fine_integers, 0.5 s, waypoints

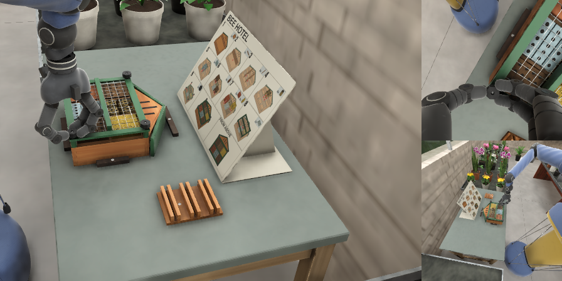R 429 -498 89, 0 -1 -100, 94 33 -1, 12, tips 0 -20 158, 15 15 159, -15 16 160. Base. Camera 281 -1409 754, 40 69 -60, 89 -45 7
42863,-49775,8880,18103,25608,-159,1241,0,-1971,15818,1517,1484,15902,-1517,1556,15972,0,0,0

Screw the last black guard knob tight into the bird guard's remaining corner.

42965,-49667,8942,27762,14539,-206,0,0,-1237,15503,1517,1093,15712,-1517,1052,15752,1,-1,-2
